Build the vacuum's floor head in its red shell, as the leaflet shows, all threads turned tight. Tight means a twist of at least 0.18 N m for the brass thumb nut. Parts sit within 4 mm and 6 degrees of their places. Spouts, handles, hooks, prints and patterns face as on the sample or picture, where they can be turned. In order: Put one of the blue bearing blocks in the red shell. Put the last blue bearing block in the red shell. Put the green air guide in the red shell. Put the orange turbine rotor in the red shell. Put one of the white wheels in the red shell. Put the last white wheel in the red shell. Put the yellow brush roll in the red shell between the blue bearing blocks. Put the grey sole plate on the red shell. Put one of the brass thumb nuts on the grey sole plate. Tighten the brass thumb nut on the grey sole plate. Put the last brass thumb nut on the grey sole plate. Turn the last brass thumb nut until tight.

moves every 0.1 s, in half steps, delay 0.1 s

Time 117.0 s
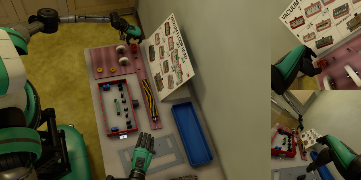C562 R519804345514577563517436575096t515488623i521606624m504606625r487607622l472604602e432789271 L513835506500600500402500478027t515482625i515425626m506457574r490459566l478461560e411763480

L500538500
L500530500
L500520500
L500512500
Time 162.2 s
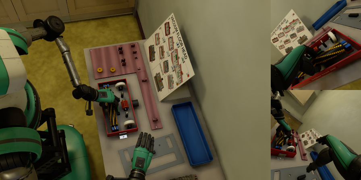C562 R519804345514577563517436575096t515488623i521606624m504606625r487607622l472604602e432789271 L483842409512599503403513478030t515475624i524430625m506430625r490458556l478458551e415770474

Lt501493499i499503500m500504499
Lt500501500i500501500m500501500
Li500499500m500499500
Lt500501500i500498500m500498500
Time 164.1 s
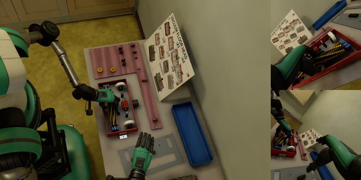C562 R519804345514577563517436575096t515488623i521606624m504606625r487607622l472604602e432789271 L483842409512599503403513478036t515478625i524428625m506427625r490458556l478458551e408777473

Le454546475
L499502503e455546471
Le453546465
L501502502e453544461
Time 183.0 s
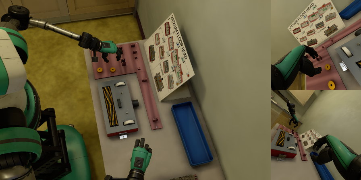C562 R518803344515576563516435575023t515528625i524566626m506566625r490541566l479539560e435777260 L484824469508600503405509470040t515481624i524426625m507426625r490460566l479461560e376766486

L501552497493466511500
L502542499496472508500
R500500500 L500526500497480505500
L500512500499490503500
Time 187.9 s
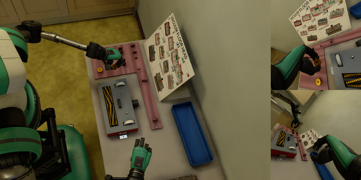C562 R518803345514577563516436575023t515528625i524566626m506566625r490541566l479539560e435777260 L489822455499600500416499446022t515474624i524437625m506437625r490457556l478459551e390781476

L530498400501500502500
L531498401
L531500401e563518441
L531500401e562512440
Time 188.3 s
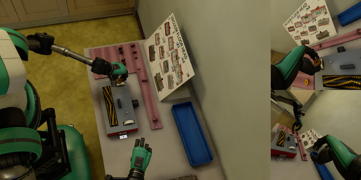C562 R518803345514577563516436575023t515528625i524566626m506566625r490541566l479539560e435777260 L496821433498600500416499446022t515474624i524437625m506437625r490457556l478459551e404788464

L531502401499500503500e558510435
L531510401e553508430
L529522408e543504433
L519536435500500500500
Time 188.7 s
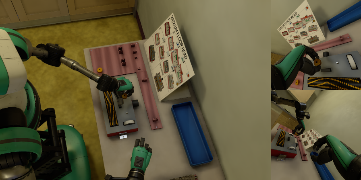C562 R518803345514577563516436575023t515528625i524566626m506566625r490541566l479539560e435777260 L503822412497600500416497446022t515474624i524437625m506437625r490457556l478459551e417791450

L510546465
L504544486
L501532497
L500516500500500500500
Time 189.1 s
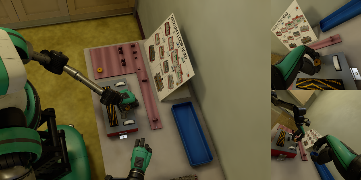C562 R518803345514577563516436575023t515528625i524566626m506566625r490541566l479539560e435777260 L505831402496600500416497446022t515474624i524437625m506437625r490457556l478459551e420792442

hold
hold
hold
L498498492499500496500
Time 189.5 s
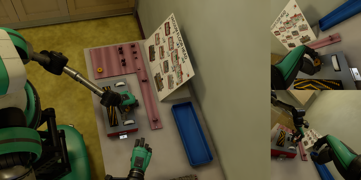C562 R518803345514577563516436575023t515528625i524566626m506566625r490541566l479539560e435777260 L505833402496600500416497446022t515474624i524437625m506437625r490457556l478459551e420792441

L497498484498500492500
L497500484500500494500
L499504490
L500504494
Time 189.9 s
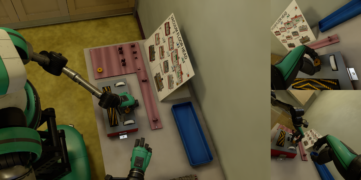C562 R518803345514577563516436575023t515528625i524566626m506566625r490541566l479539560e435777260 L505833400500600500416500446022t515474624i524437625m506437625r490457556l478459551e419793441

L499502498
hold
hold
L500500500
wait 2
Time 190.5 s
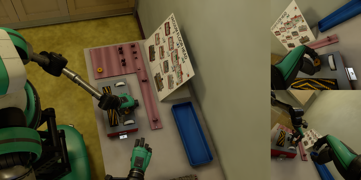C562 R518803345514577563516436575023t515528625i524566626m506566625r490541566l479539560e435777260 L505834399500600500416500446022t515474624i524437625m506437625r490457556l478459551e419793440

L500500500
hold
L500504500
L500506500
L500506500
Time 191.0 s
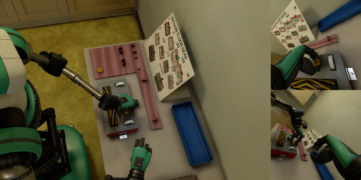C562 R518803345514577563516436575023t515528625i524566626m506566625r490541566l479539560e435777260 L505835399500600500416500446022t515474624i524437625m506437625r490457556l478459551e419793440

L500506500
hold
hold
hold
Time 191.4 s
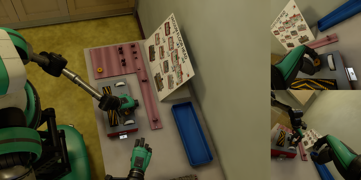C562 R518803345514577563516436575023t515528625i524566626m506566625r490541566l479539560e435777260 L505836399500600500416500446022t515474624i524437625m506437625r490457556l478459551e419794440

L498502501
L500506500
hold
hold
Lt500491498i499505499m500504498
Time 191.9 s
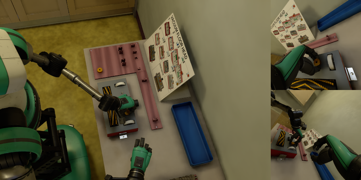C562 R518803345514577563516436575023t515528625i524566626m506566625r490541566l479539560e435777260 L505837399500600500416500446022t515474624i524437625m506437625r490457556l478459551e418794440

Lt500497500i500502500m500501500
Lt500501500i500499500m500499500
Lt500501500i500499500m500499500
L498502501t500502500i500498500m500498500
Lt500502500i500497500m500497500
Lt500505500i500492500m500493500r500501501l500501501
Lt500504500i500492500m500493500r500501502l501503503
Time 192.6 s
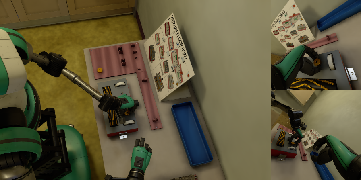C562 R518803345514577563516436575023t515528625i524566626m506566625r490541566l479539560e435777260 L505837399500600500416500446028t514477625i524434625m506434625r490457556l478459551e418794440

Lt501502500r500502506l500501504
Lr500501504l500501503
Lr500501507l500500505
Lr500501505
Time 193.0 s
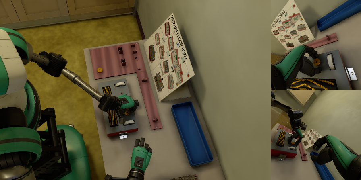C562 R518803345514577563516436575023t515528625i524566626m506566625r490541566l479539560e435777260 L505837399500600500416500446038t515480625i524427626m506427625r490459561l478460555e418794440

Ll501500504
Lr500500502
Lr500500501
L503498501
L510498505
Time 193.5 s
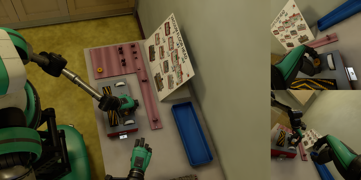C562 R518803345514577563516436575023t515528625i524566626m506566625r490541566l479539560e435777260 L505837399500600500416500446038t515480625i524427626m506427625r490460566l479461559e418794440

L516498511
L510500518
L502500525t500497500
L505500528t499493499
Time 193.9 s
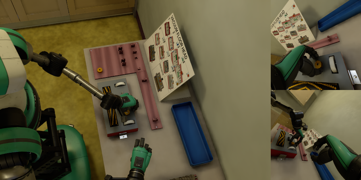C562 R518803345514577563516436575023t515528625i524566626m506566625r490541566l479539560e435777260 L507837401500600500416500446043t516485625i524427626m506427625r490460566l479461559e419793440

L513500527t498491499
L523500520t500488499
L528500510t503488499
L528498495t506489499e521490493
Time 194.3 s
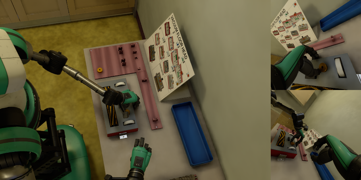C562 R518803345514577563516436575023t515528625i524566626m506566625r490541566l479539560e435777260 L510837406500600500416500446041t509483624i524427626m506427625r490460566l479461559e419792442

L523498482t508492499
L515498474t508497500
L505500471t507502501
L495500472t505506501
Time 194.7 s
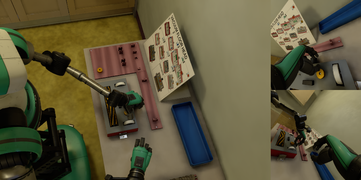C562 R518803345514577563516436575023t515528625i524566626m506566625r490541566l479539560e435778260 L514837403500600500416500446028t516470623i524427626m506427625r490460566l479461559e423791440

L486502477t502508502
L478502484t500509502
L475502494t497510502
L474502504t496509501
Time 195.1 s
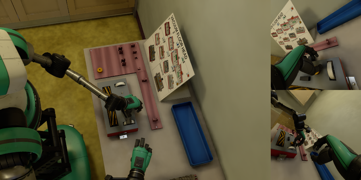C562 R518803345514577563517436575023t515528625i524566626m506566625r490541566l479539560e435778260 L511837399501600500416501446032t521474624i524427626m506427625r490460566l479461559e423792437

L475502514t494508500
L482502523500500500500t492506500
L490502528t491502500
L503502528t492497500
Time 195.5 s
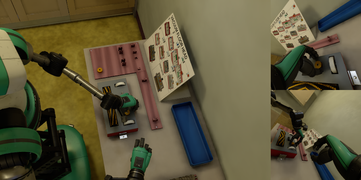C562 R518803345514577563516436575023t515528625i524566626m506566625r490541566l479539560e435778260 L507837401501600500416500446044t518486625i524427626m506427625r490460566l479461559e419793440

L513500525t494494499
L520498517t497492499
L526498508t501491499
L527498498t504491499
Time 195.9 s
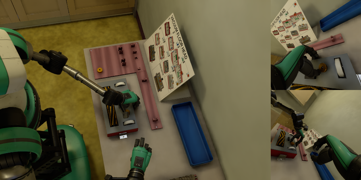C562 R518803345514577563516436575023t515528625i524566626m506566625r490541566l479539560e435778260 L510837406500600500416500446043t508485624i524427626m506427625r490460566l479461559e419793442

L525498486t507491500
L517498475t509494500
L506500468t510499501
L496500468t509504501
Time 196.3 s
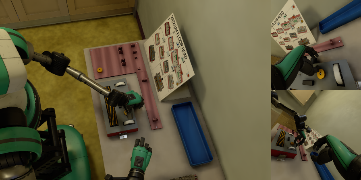C562 R518803345514577563516436575023t515528625i524566626m506566625r490541566l479539560e435778260 L514837404501600500416500446029t511471622i524427626m506427625r490460566l479461559e422791440

L485502473t507508502e500500494
L477502482t503510502
L473502494t500510502
L472502505t497509501
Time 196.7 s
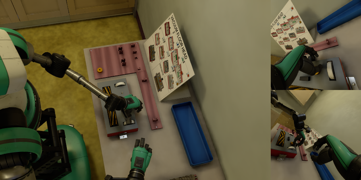C562 R518803345514577563517436575023t515528625i524566626m506566625r490541566l479539560e435777260 L512837399501600500416501446033t521475624i524427626m506427625r490460566l479461559e423791438

L477502512t495507501
L487500511t492505500
Lt492501500
Lt493498500
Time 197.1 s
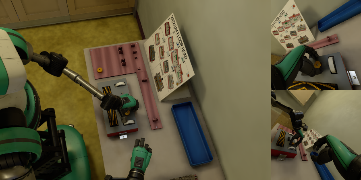C562 R518803345514577563516436575023t515528625i524566626m506566625r490541566l479539560e435777260 L507837400501600500416500446043t518485625i524427626m506427625r490460566l479461559e420793440

Lt494497500
Lt495495499
Lt497494499
Lt498493499
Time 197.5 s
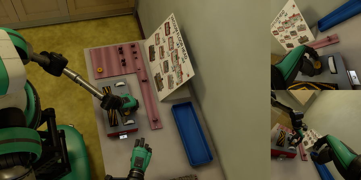C562 R518803345514577563516436575023t515528625i524566626m506566625r490541566l479539560e435777260 L507837400501600500416500446043t513485625i524427626m506427625r490460566l479461559e420793440

L501500502t499492499
L500500506t500492499
L499500517t500491499
L502498527t501490499
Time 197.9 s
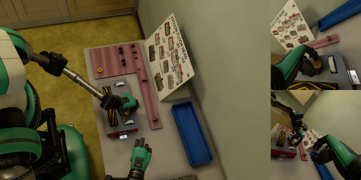C562 R518803345514577563516436575023t515528625i524566626m506566625r490541566l479539560e435777260 L507837401500600500416500446042t513484625i524427626m506427625r490460566l479461559e419793440

L509498529
L520498521t503489498
L527498512t504489498
L527498499t506491499
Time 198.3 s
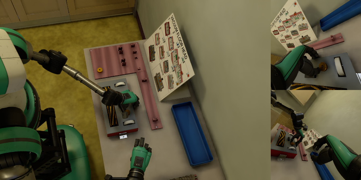C562 R518803345514577563516436575023t515528625i524566626m506566625r490541566l479539560e435777260 L509837406500600500416500446036t510478624i524427626m506427625r490460566l479461559e419792443

L524498490t506495500
L519498481t506499501
L511498475t505503501
L501500472t504506501
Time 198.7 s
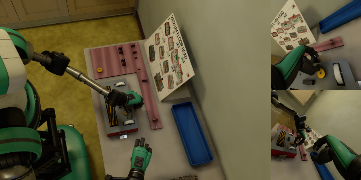C562 R518803345514577563516436575023t515528625i524566626m506566625r490541566l479539560e435777260 L514837404500600500416500446027t515470623i524427626m506427625r490460566l479461559e422791440

L492500475t502508501
L484500478t501510502
L477502487t498511502
L472502497t497511502
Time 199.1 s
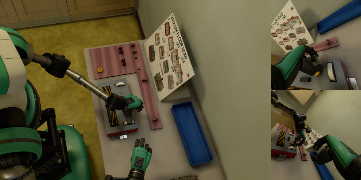C562 R518803345514577563517436575023t515528625i524566626m506566625r490541566l479539560e435777260 L512837399501600500416501446032t520474624i524427626m506427625r490460566l479461559e423791437

L471502509t495509501
L479500513t494506500
Lt493502499
L497500505t494499499
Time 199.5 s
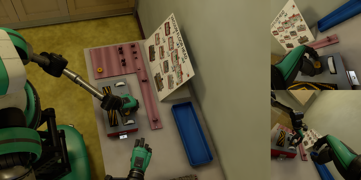C562 R518803345514577563516436575023t515528625i524566626m506566625r490541566l479539560e435777260 L507837400501600500416500446043t517485625i524427626m506427625r490460566l479461559e419793439

Lt495497499
Lt497495500
L500498506t498495500e503496510
L499498515t499494500
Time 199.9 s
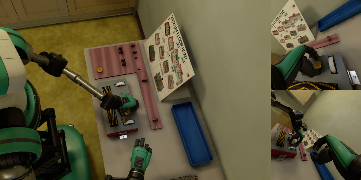C562 R518803345514577563516436575023t515528625i524566626m506566625r490541566l479539560e435777260 L507837400501600500416500446043t513485625i524427626m506427625r490460566l479461559e419793440

L501500523t499493499
L506500525t500491499
L516500522t501489499
L524498515t503489499
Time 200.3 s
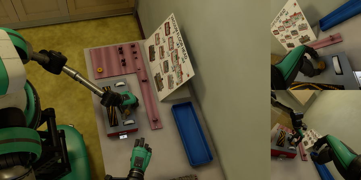C562 R518803345514577563516436575023t515528625i524566626m506566625r490541566l479539560e435778260 L508837405500600500416500446042t510484624i524427626m506427625r490460566l479461559e419793443

L527498504t505490499
L527498491t507493499
L519498481t506499500
L513498475t506502501
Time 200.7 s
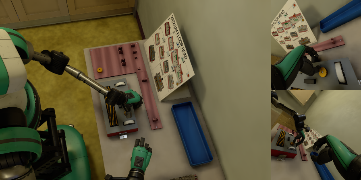C562 R518803345514577563516436575023t515528625i524566626m506566625r490541566l479539560e435778260 L513837406500600500416500446030t513473623i524427626m506427625r490460566l479461559e421791441

L502500474t504505502
L494502475t503507502
L484502478t501509502
L476502485t499511501
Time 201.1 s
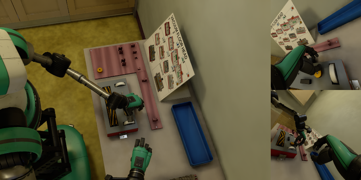C562 R518803345514577563516436575023t515528625i524566626m506566625r490541566l479539560e435778260 L514837401501600500416501446029t519471624i524427626m506427625r490460566l479461559e423791438

L471500488500494500500t497512501
L470498487500482500500t495511501
L475496487501474502500t493509500
L484496495499470503500t497501500
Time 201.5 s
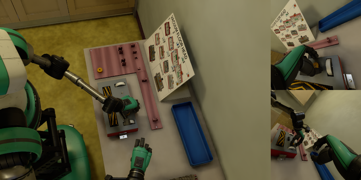C562 R518803345514577563516436575023t515528625i524566626m506566625r490541566l479539560e435778260 L508837397501600500421501439041t517483625i524427626m506427625r490460566l479461559e421793436

L490500501498470501500t499496500
L491500505500470500500t500495500e507498483
L490500508501470502500
L490498508501472502500
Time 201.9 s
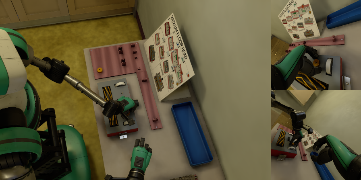C562 R518803345514577563516436575023t515528625i524566626m506566625r490541566l479539560e435778260 L506836398501600499437500422038t515480625i524427626m506427625r490460566l479461559e422794431

L491500505500478500500
L496500501500488500500
hold
hold
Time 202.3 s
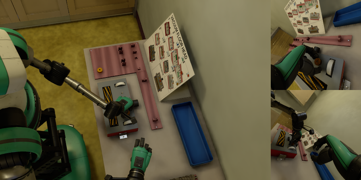C562 R518803345514577563516436575023t515528625i524566626m506566625r490541566l479539560e435778260 L505836399501600499448500415038t515480625i524427626m506427625r490460566l479461559e423793428

hold
L501504502t500495500i500506500m500505500
L503508501
L501506502t500494500i500506500
Lt500495500i500506500m500505500
